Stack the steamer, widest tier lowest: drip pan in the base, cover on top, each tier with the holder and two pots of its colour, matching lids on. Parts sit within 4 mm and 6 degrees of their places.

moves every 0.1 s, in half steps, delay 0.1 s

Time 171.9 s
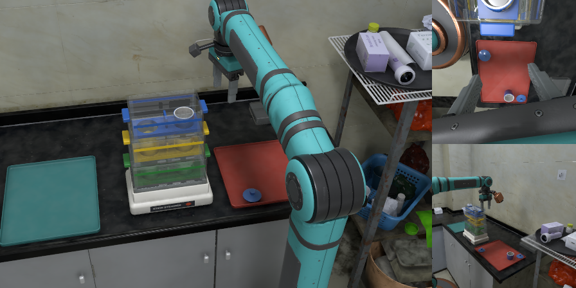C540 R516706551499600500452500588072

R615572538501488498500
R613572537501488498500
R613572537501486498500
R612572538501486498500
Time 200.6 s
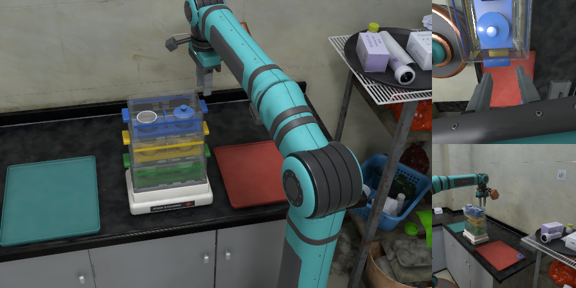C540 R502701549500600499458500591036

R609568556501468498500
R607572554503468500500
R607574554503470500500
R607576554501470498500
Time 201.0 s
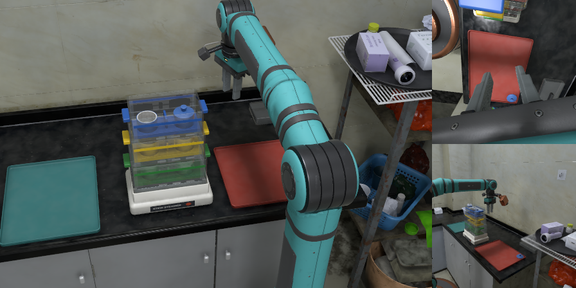C540 R521712559500600499442500581036

R604576555501470498500
R604576555501470498500
R604576555501470498500
R605576553501470498500
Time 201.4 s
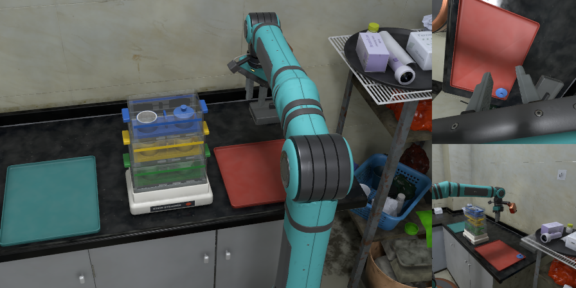C540 R539725569499600500428500569036

R604576555500468500500
R604574555500468500500
R604576555501470498500
R603576554501470498500
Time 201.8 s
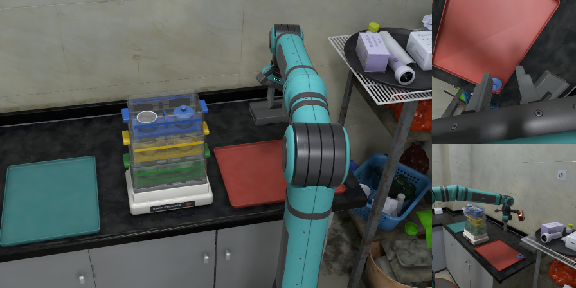C540 R557738579499600499416500554036

R601576552503470500500
R599580551503472500500
R592586548501474498500
R580594541501476498500
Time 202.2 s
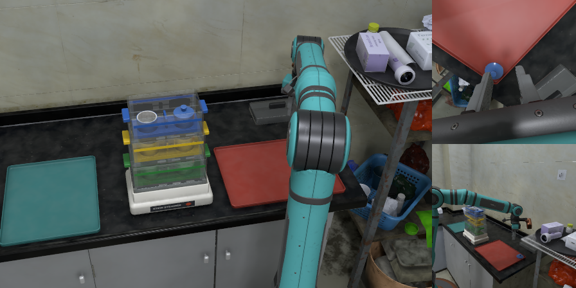C540 R575752589499600500408499538036

R564598534500480500500
R543584520500488500500
R523564510501494498500
R509536502501498498500
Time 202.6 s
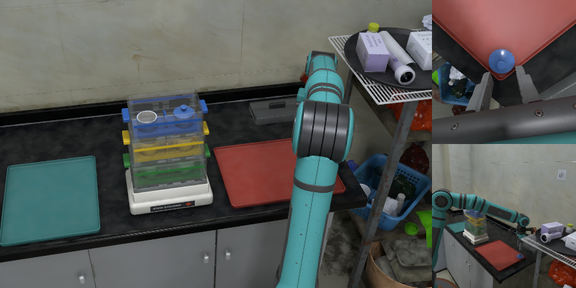C540 R587769596499600499404499527036

R503514500
hold
hold
hold
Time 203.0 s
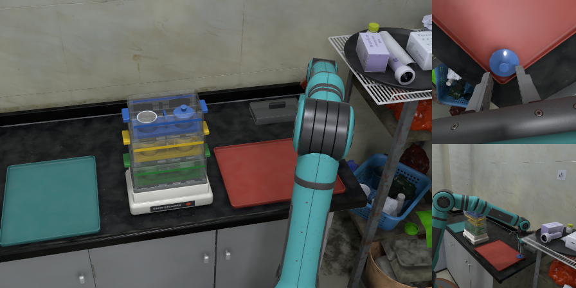C540 R588773596500600500403500526036

hold
hold
R497498500
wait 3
R500508497
R501518496
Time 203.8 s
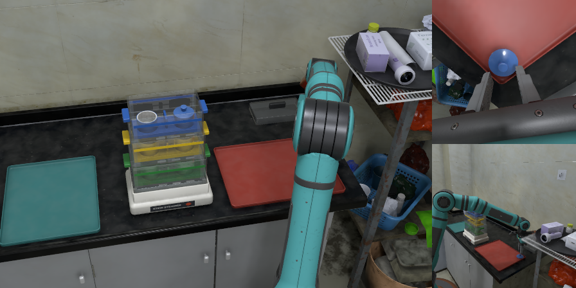C540 R588774596500600500403500526036

R501528496
R502532497
R500530497
R500526497
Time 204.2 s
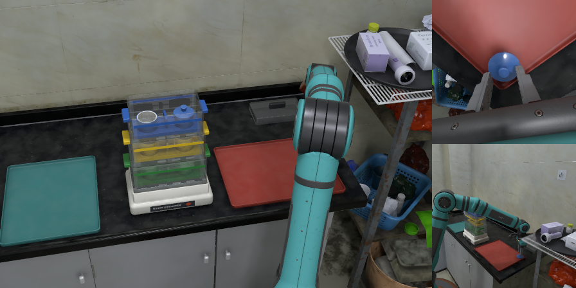C540 R588779596500600500403500526036

R498518499
R498512499
R500506500
hold
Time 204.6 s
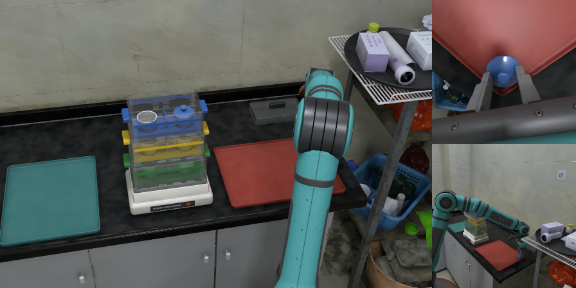C540 R588782596500600500403500526036

hold
R500496497500500500464
hold
hold
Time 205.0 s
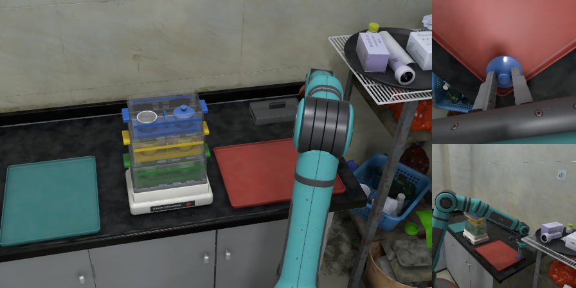C540 R588783596500600500403500526017

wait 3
R498480499
R497458498
R489424494
R479398489
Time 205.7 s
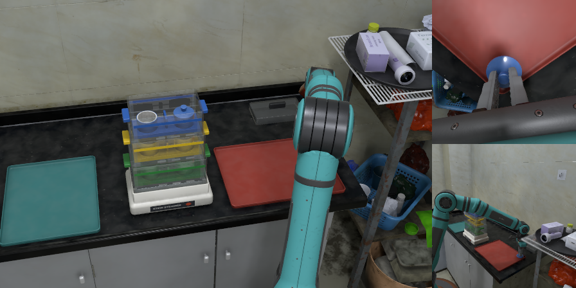C540 R588780596500600500403500526016

R463382482
R450376474
R434382467
R425386463
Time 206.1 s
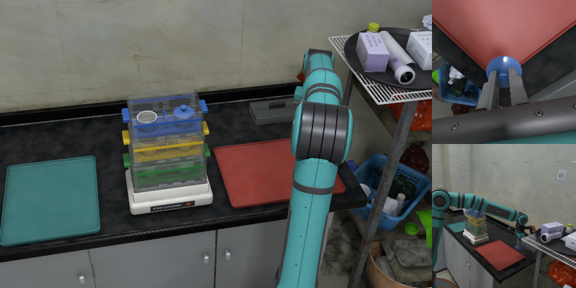C540 R582762593500600500403500526016

R416396458
R411400455
R405406452
R404412451
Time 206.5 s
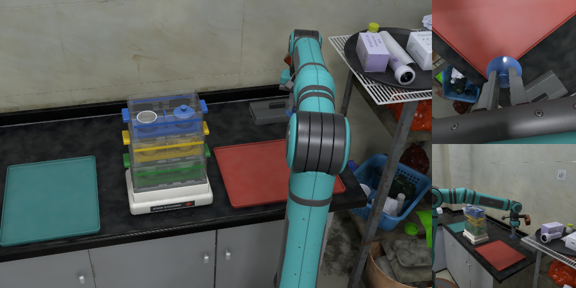C540 R568743587500600500403500526016

R399418450
R398420449
R395424447
R393426446
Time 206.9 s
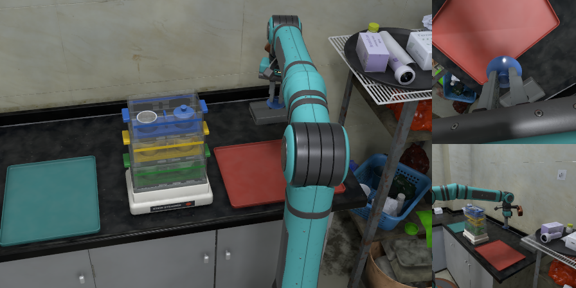C540 R551729578500600500403500526016

R393428446
R393430446
R393430446
R391430444
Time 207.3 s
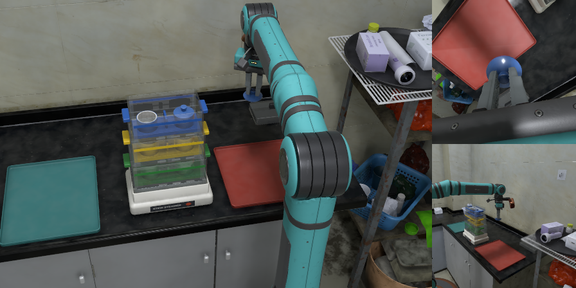C540 R533716569500600500403500526016

R391430444
R391428444
R392430447
R392430447
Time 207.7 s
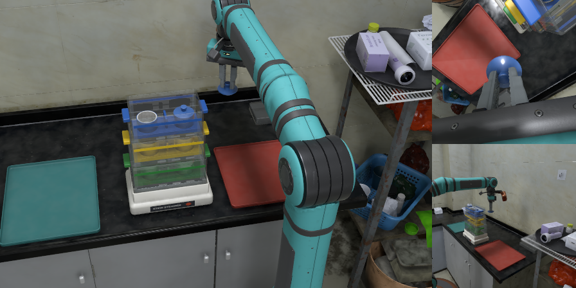C540 R514704560500600500403500526016

R390432446
R389434445
R387440443
R385448442
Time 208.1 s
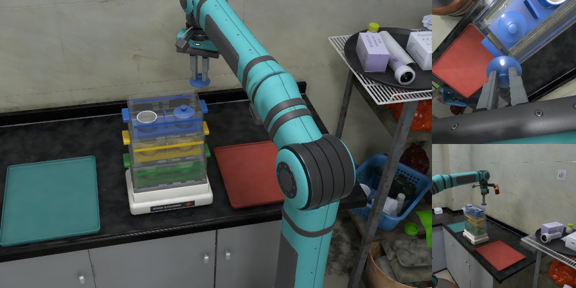C540 R494692550500600500403500526016

R384462441
R384478441
R395514447
R413548456
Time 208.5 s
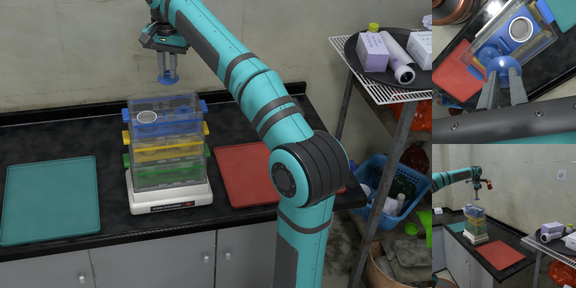C540 R474685540500600500403500526016

R444566472
R469562484
R490540493
R498518496
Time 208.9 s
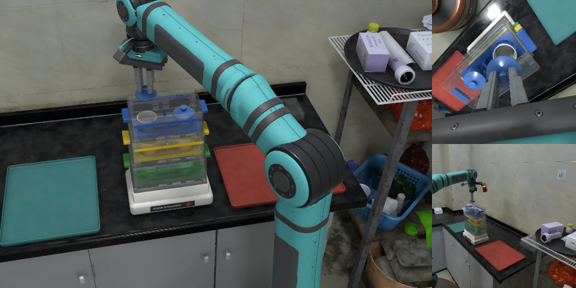C540 R462695535500600500403500526016

hold
hold
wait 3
R504498498
R505498496
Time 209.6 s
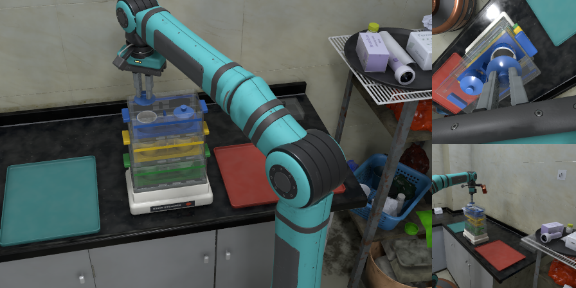C540 R462697535500600500403500526016

hold
R502496497
hold
hold
R502514497
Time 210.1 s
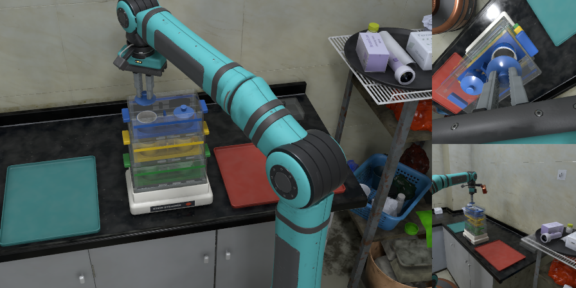C540 R462697534500600500403500526016

R502532497
R501550498
R501556498
R502552497
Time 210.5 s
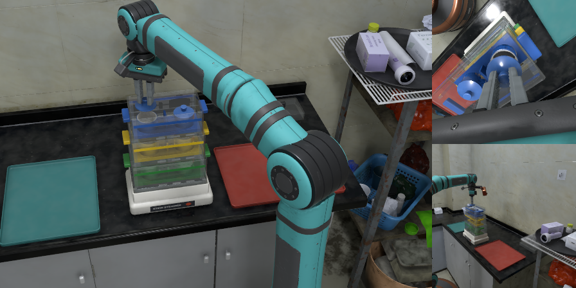C540 R462704535500600500403500526016

R502540497
R502528497
R501518498
R501510498
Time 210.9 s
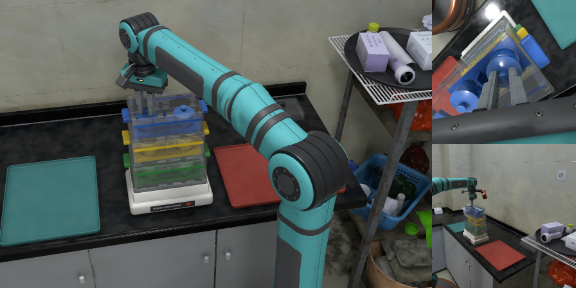C540 R462711534500600500403500526016

hold
hold
R502498497500500500511
hold
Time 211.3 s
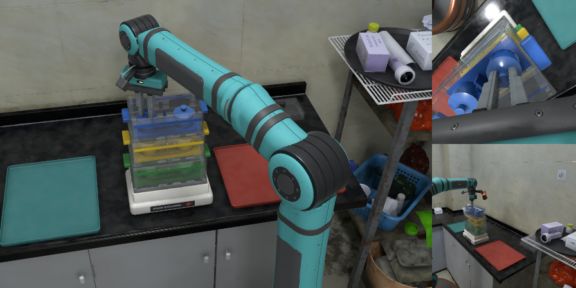C540 R462712535500600500403500526018

hold
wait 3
R501480498
R503460500
R510428507502502501500
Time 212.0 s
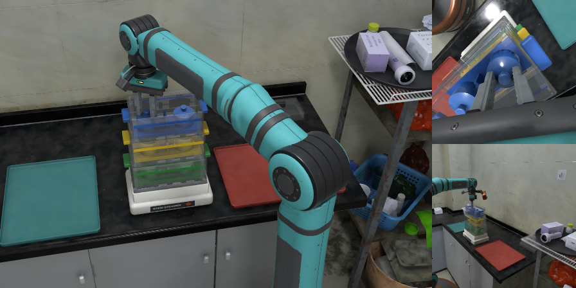C540 R462711534500600500403500526027

R522410517500506500511
R545412543500514500500
R567434564500520500500
R583468582500524500500
